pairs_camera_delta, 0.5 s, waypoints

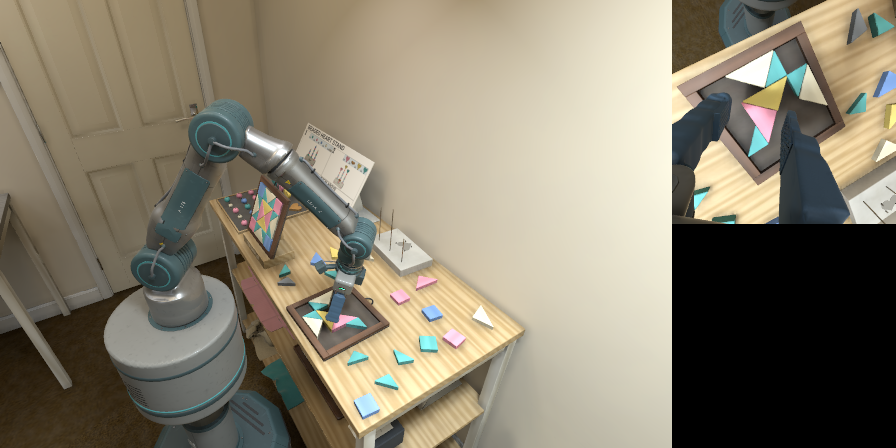R 6 204 1061, -19 69 70, 23 -66 71, 63. Base. Camera 840, -1 -84 -55

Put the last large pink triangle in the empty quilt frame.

position x=+0 y=+0 z=+0 rotation rx=+0.0 ry=+0.0 rz=+0.0 | base forward=-16 left=-36 turn_left=+0.0
